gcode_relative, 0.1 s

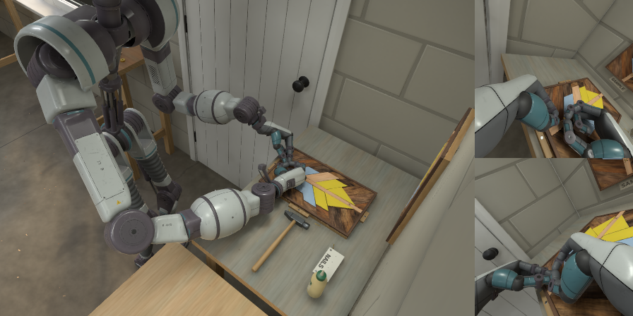R 602 177 900, -38 84 -39, 90 44 7, 0, tips 24 48 133, 28 66 135, 9 55 84. L 586 199 897, 56 -62 -55, -60 -76 25, 0, tips 20 -49 153, 25 -66 155, 8 -54 90. Base. Camera 787 -750 1897, -27 63 -73, 90 43 3

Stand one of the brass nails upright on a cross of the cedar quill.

T1 G91 G1 X0.9 Y0.2 Z-1.9 A0.0 B0.0 C0.0 S0.1
T2 G91 G1 X1.2 Y-1.8 Z-0.2 A0.5 B0.6 C0.0 S0.0
